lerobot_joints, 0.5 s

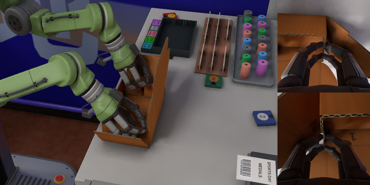R joints -18 -26 41 94 144 77 88, 549 -104 63, 72 0 -69, 1 100 1, 1, tips 18 -8 147, 18 9 147, -18 8 146, -18 -7 146. L joints -17 -29 57 83 22 -99 -43, 517 105 55, 50 1 -87, -1 100 0, 0, tips 19 5 145, 18 -7 145, -18 -7 146, -18 2 142. Torso joints 689. Base. Camera 722 -829 805, -18 75 -63, 98 22 -1
{"right_j1.pos": -18.0, "right_j2.pos": -26.3, "right_j3.pos": 41.4, "right_j4.pos": 94.0, "right_j5.pos": 144.0, "right_j6.pos": 77.1, "right_j7.pos": 87.8, "right_grip.pos": 1, "right_thumb_x.pos": 18.5, "right_thumb_y.pos": -7.6, "right_thumb_z.pos": 146.9, "right_index_x.pos": 18.4, "right_index_y.pos": 9.3, "right_index_z.pos": 147.3, "right_middle_x.pos": -18.4, "right_middle_y.pos": 7.5, "right_middle_z.pos": 145.7, "right_ring_x.pos": -18.4, "right_ring_y.pos": -6.7, "right_ring_z.pos": 145.8, "left_j1.pos": -16.8, "left_j2.pos": -29.3, "left_j3.pos": 57.2, "left_j4.pos": 83.1, "left_j5.pos": 21.7, "left_j6.pos": -99.3, "left_j7.pos": -43.2, "left_grip.pos": 0, "left_thumb_x.pos": 18.5, "left_thumb_y.pos": 5.2, "left_thumb_z.pos": 145.5, "left_index_x.pos": 18.4, "left_index_y.pos": -6.9, "left_index_z.pos": 145.5, "left_middle_x.pos": -18.4, "left_middle_y.pos": -6.5, "left_middle_z.pos": 145.7, "left_ring_x.pos": -18.4, "left_ring_y.pos": 2.1, "left_ring_z.pos": 142.3, "t1.pos": 688.9, "forward.pos": 0.0, "left.pos": 0.0, "turn_left.pos": 0.0}

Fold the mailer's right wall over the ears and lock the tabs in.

{"right_j1.pos": -11.9, "right_j2.pos": -29.9, "right_j3.pos": 50.3, "right_j4.pos": 99.3, "right_j5.pos": 146.3, "right_j6.pos": 92.9, "right_j7.pos": 74.1, "right_grip.pos": 23, "right_thumb_x.pos": 18.5, "right_thumb_y.pos": -24.0, "right_thumb_z.pos": 146.8, "right_index_x.pos": 18.4, "right_index_y.pos": 24.2, "right_index_z.pos": 147.1, "right_middle_x.pos": -18.4, "right_middle_y.pos": 25.1, "right_middle_z.pos": 146.6, "right_ring_x.pos": -18.4, "right_ring_y.pos": -24.2, "right_ring_z.pos": 146.7, "left_j1.pos": -16.6, "left_j2.pos": -28.7, "left_j3.pos": 56.6, "left_j4.pos": 82.3, "left_j5.pos": 21.6, "left_j6.pos": -98.7, "left_j7.pos": -43.5, "left_grip.pos": 0, "left_thumb_x.pos": 18.8, "left_thumb_y.pos": -23.1, "left_thumb_z.pos": 126.0, "left_index_x.pos": 17.4, "left_index_y.pos": 32.5, "left_index_z.pos": 116.0, "left_middle_x.pos": -18.4, "left_middle_y.pos": 33.9, "left_middle_z.pos": 115.0, "left_ring_x.pos": -18.4, "left_ring_y.pos": -32.3, "left_ring_z.pos": 116.7, "t1.pos": 688.5, "forward.pos": 0.0, "left.pos": 0.0, "turn_left.pos": 0.0}
